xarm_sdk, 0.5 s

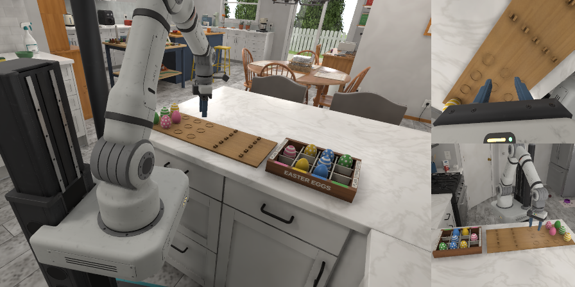R 143 510 94, 1 -1 -100, 37 -93 1, 50. Base. Camera 322 -434 475, -11 87 -48, 99 15 6
arm.set_servo_cartesian([143.3, 510.2, 94.1, 179.5, -0.4, 21.8])
arm.set_gripper_position(384)
base.move(0.0, 0.0, 0.0)

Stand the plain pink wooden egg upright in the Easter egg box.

arm.set_servo_cartesian([31.4, 545.9, 93.7, 179.7, -0.1, 21.8])
base.move(0.1, 0.0, 0.0)
